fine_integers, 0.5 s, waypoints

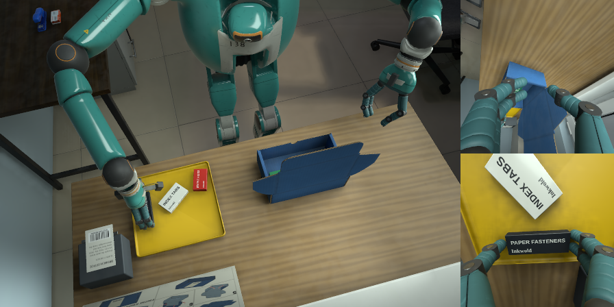R 505 -424 801, 1 0 -100, 100 2 1, 102, tips 0 -60 145, 12 59 147, -12 59 147. L 466 275 957, 33 -36 -87, 87 47 13, 33, tips 0 26 146, 12 -24 147, -12 -24 147. Base. Camera 924 -196 1774, -48 5 -88, 22 97 -6
50460,-42355,80128,21902,22448,74,10181,0,-5959,14537,1151,5916,14670,-1152,5946,14681,46557,27539,95683,13951,22485,-1875,3261,0,2564,14554,1152,-2410,14683,-1151,-2404,14685,0,0,0

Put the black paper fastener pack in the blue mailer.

50448,-42354,80140,22116,22320,69,9913,0,-6009,14581,1151,5643,14653,-1152,5322,14675,46555,27540,95684,13971,22522,-1879,3258,0,2600,14561,1151,-2421,14677,-1152,-2415,14680,44,-39,0
